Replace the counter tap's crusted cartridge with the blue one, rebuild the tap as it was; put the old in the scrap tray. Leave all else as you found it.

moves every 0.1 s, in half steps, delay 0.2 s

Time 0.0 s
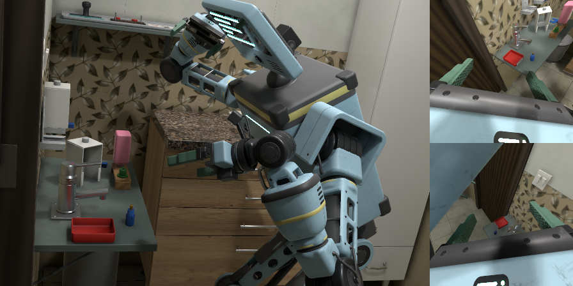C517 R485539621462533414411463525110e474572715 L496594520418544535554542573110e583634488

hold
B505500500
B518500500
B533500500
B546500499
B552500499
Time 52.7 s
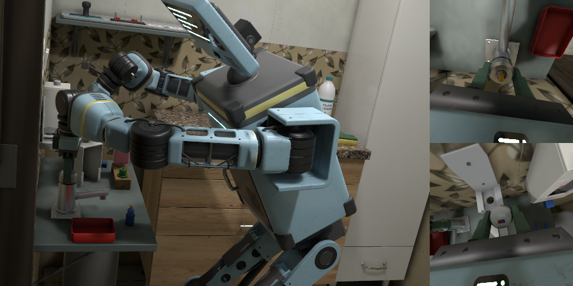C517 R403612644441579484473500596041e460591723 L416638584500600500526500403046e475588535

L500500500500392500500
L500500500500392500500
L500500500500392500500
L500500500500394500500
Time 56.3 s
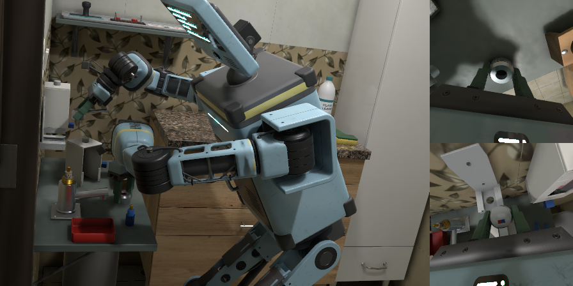C517 R403612644441579484473500596041e460591723 L451663613500600500547500588046e478606542

hold
hold
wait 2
L500492500
L498480500
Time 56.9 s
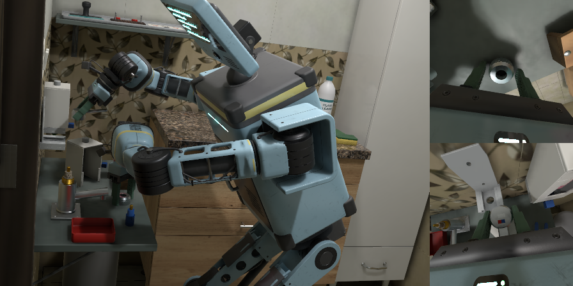C517 R403612644441579484473500596041e460591723 L451664613500600500547500588060e478607542

L493464495502498502500
L488450490503498506500
L477434482506496511500
L465422473509494519482
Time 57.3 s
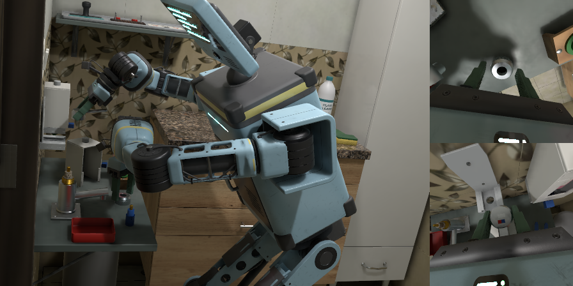C517 R403612645441579484473500596041e460591723 L450658613499600501546500589060e478605541

L451414464513492526500
L439414453516490532500
L430418443517488538500
L423428440517486542500
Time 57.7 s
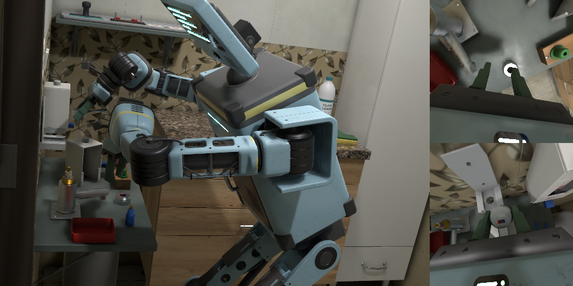C517 R403612645441579484473500596041e460591723 L441641606483598508542500591042e477597532

L421438438518486544500
L423452438516486544500
L432476445513488538500
L446502456509492531500
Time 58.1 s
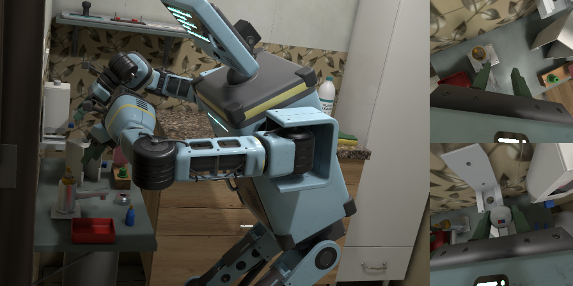C517 R403612644441579484473500596041e460591723 L425626593452586517533500594042e480592516

L464522470506494521500
L481534483504496513500
L491538493
L498536498
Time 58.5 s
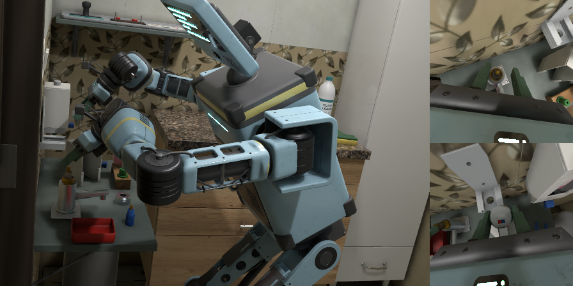C517 R403612644441579484473500596041e460591723 L415627585435574518527500596042e484597507

L500526500
L500516500
hold
L500502500
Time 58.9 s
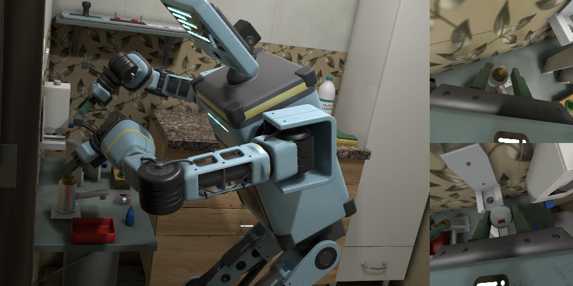C517 R403612644441579484473500596041e460591723 L414633584434572519527500596042e486602506

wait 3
L498502500500500502460
L498502500500500502460
L500502500500500500465
hold
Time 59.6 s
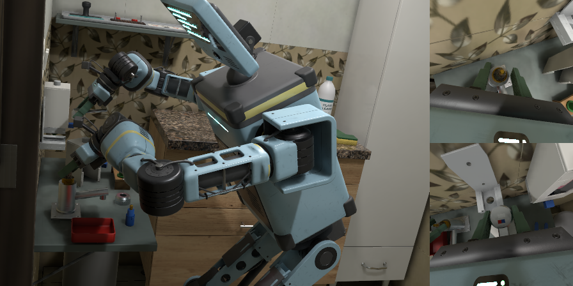C517 R403612644441579484473500596041e460591723 L414634584433572519527500596035e486602506

hold
L500496500
L500492500
L502482500
L502472500
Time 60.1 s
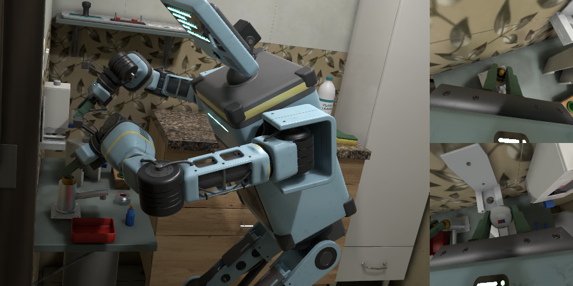C517 R403612644441579484473500596041e460591723 L414634584433572519527500596017e486603506

L502458500
R502498500 L502452500
L502456500
L503468495
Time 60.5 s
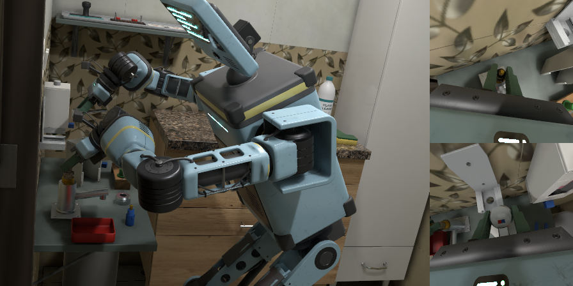C517 R403612644441579484473500596041e460591723 L414628584433572519527500596017e485600506

L510480488500498498500
L520492476500496500500
L532510464500494500500
L541528453500492500500
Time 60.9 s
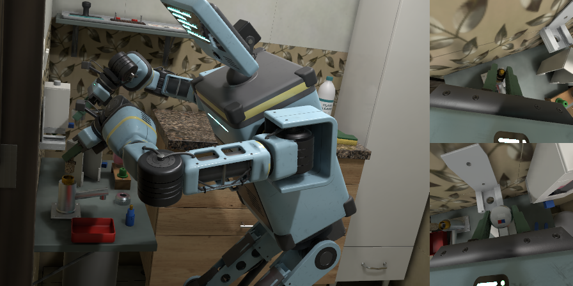C517 R403612644441579484473500596041e460591723 L415622583433572518526500597017e485596505

L551544443500490500500
L560556435500488498500e551528441
L558560435500488498500e555528442
L552560438500490500500e556530450
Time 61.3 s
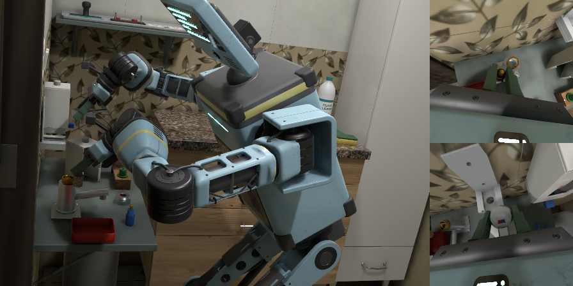C517 R403612644441579484473500596041e460591723 L425629572432572514520500598017e492601496

L544554450500492500500
L534542462500494500500
L522530476
L512520488498498500500
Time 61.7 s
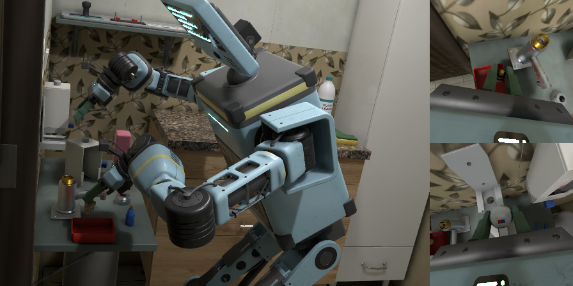C517 R403612644441579484473500596041e460591723 L436641560431572509513499599017e503607485

L505510495
hold
hold
L500506500
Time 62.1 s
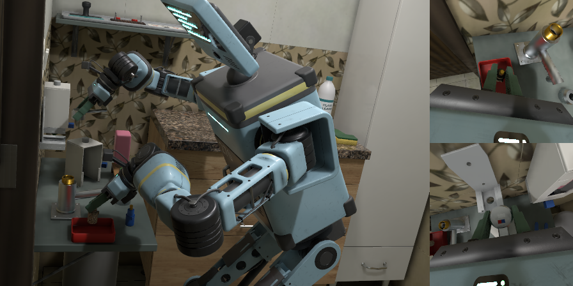C517 R403612644441579484473500596041e460591723 L438644557431572508511500599017e507610483

L500514500
L500524500
L500530500
L500530500
L500526500
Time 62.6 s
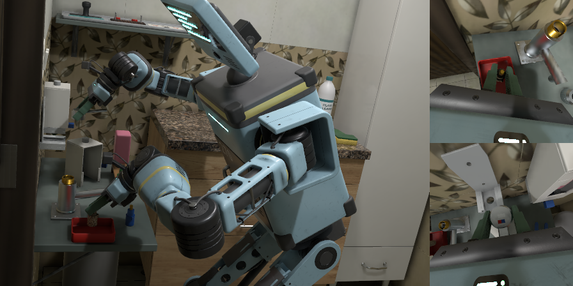C517 R403612644441579484473500596041e460591723 L438647557431572508512500599017e508611483

L500518500
L500508500500500500519
L500502500
hold
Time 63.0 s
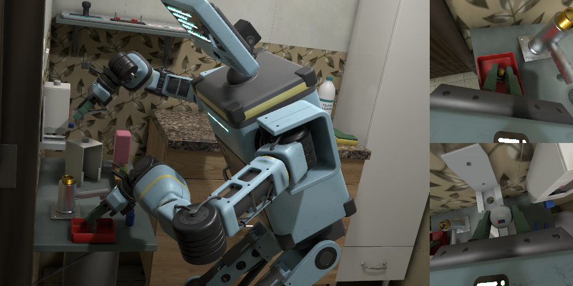C517 R403612644441579484473500596041e460591723 L438653557431572508512500599017e509614483

hold
hold
hold
L500492500e496490499
L500482500e493484497
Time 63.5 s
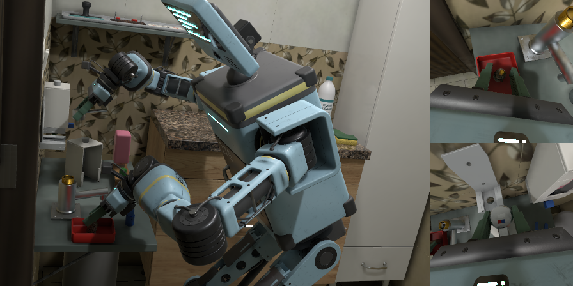C517 R403612644441579484473500596041e460591723 L438653557431572508511500599036e509614484

L502468502500502500500
L508458509502506498500
L520452521501518496500
L532452535499530496500
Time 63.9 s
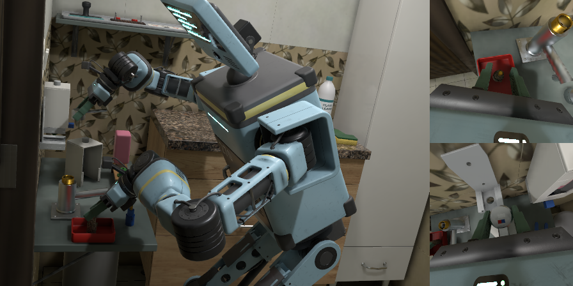C517 R403612644441579484473500596041e460591723 L439648557431572509513500599036e508612483

L549462552497544494500e494464491
L562476567496556490514e493466493
L566498568496558490500e493478497
L561516561497552492500
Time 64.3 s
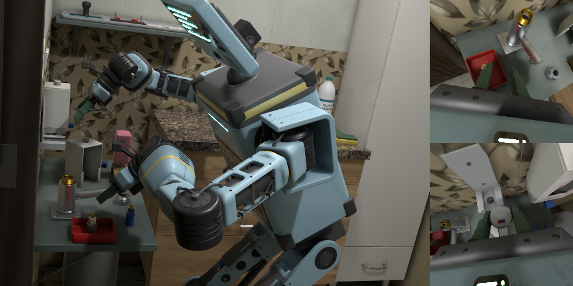C517 R403612644441579484473500596041e460591723 L447639567439575525538500593036e507605481

L546526545497540494500
L532528531499528496500
L517526515500514498500
L507520505
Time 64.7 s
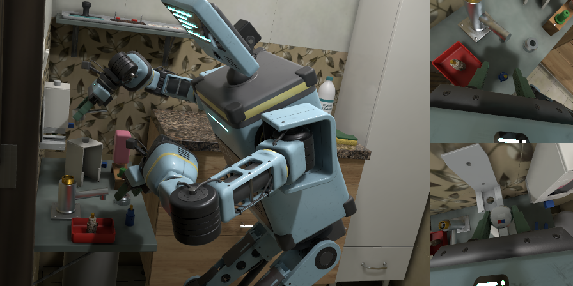C517 R403612644441579484473500596041e460591723 L458643578454579541567500574050e506603482

L502512502
hold
L498500500500500500500
hold
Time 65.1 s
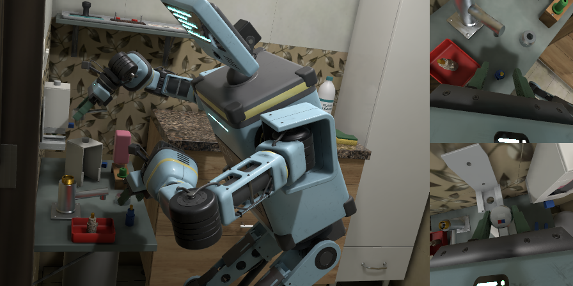C517 R403612644441579484473500596041e460591723 L460646579456579543570500571050e506606482

L500502500
L500508500
L501516504
L501528504
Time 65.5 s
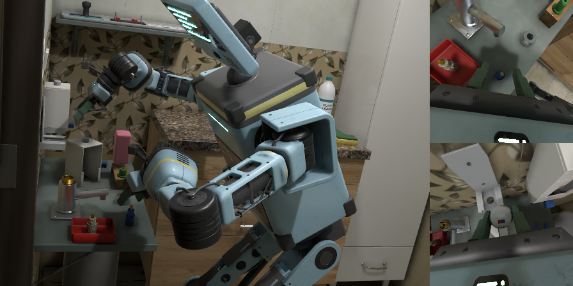C517 R403612644441579484473500596041e460591723 L460647580456579543570500571050e506606482

L501536504e503516506
L500530502
L500518502500500500460
L502508500500500500460
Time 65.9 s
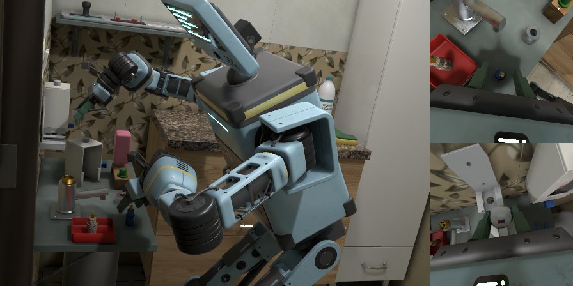C517 R403612644441579484473500596041e460591723 L460653580456579543570500571050e506609483

L500502500500500500460
L500500500500500500472
hold
hold
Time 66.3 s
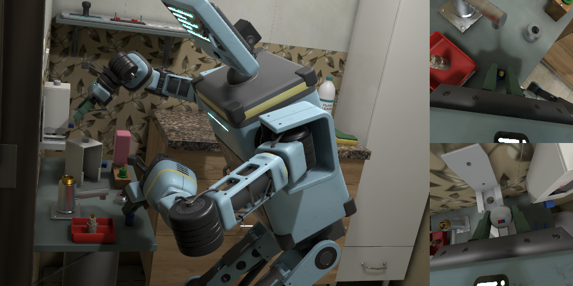C517 R403612644441579484473500596041e460591723 L460654580456579543570500571018e507610483

hold
L500492500
L500482500
L494466499500496500500
L486452500500490500500
L472436503500480500500e467466518
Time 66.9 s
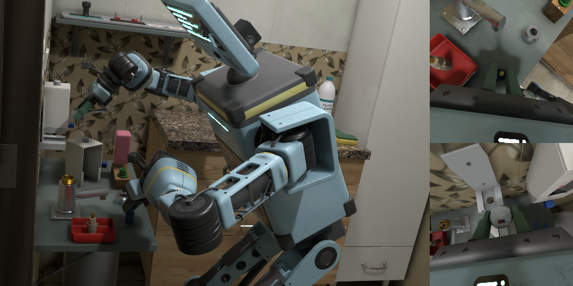C517 R403612644441579484473500596041e460591723 L460652580456579543570500572017e507609483

L458424503500470500500
L442420504498460498500
L428420504498450500500
L417432504500440500500
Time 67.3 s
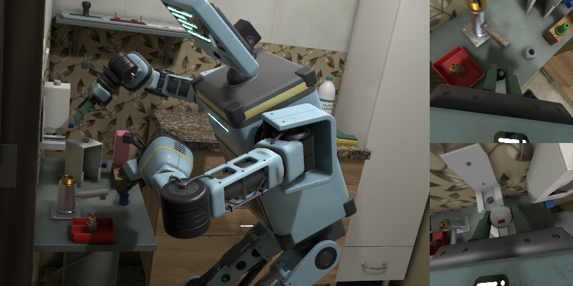C517 R403612644441579484473500596041e460591723 L453637581450579535556500583017e500603486

L411446503500434500500e438462579
L407462504498430500500e442466589
L407476504498428502500e449474596
L416494504498434502500
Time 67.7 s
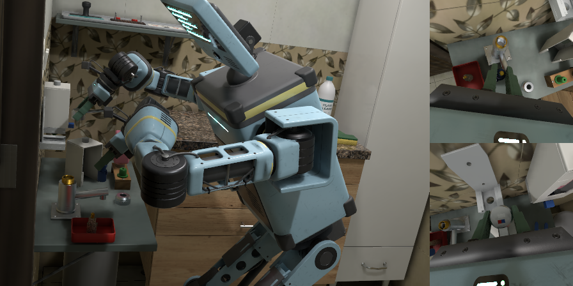C517 R403612644441579484473499596041e460591722 L435624582440580509514499599017e487595501

L427508502498442502500
L445514501500456502500
L462516500500470500500e486490549
L480514499498482500500e492482526
